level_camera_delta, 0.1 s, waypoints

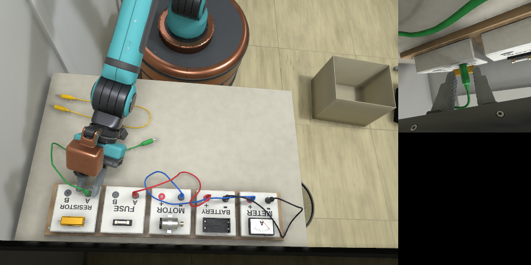R -174 727 134, -25 48 -84, 96 0 -28, 26. Camera 789, 11 92 36, 99 -12 0

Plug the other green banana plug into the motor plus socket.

R507477524501500500500
